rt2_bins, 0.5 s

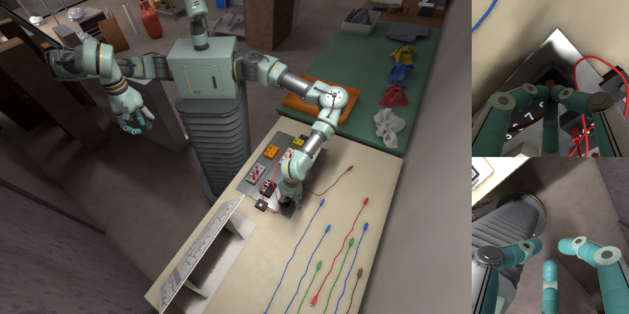R 435 -124 467, 0 0 -100, -1 -100 0, 23, tips 0 -20 147, 17 10 146, -17 9 146. L 470 391 79, -2 1 -100, 74 -67 -2, 3, tips 0 9 146, 8 -5 145, -9 -5 145. Base. Camera 887 306 947, -58 -16 -80, -13 99 -10

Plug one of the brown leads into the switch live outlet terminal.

0 129 128 128 128 128 128 214 128 128 128 128 128 128 128 128 128 129 128 135 128 128 128 255 128 125 127 123 130 125 132 130 126 128 128 128
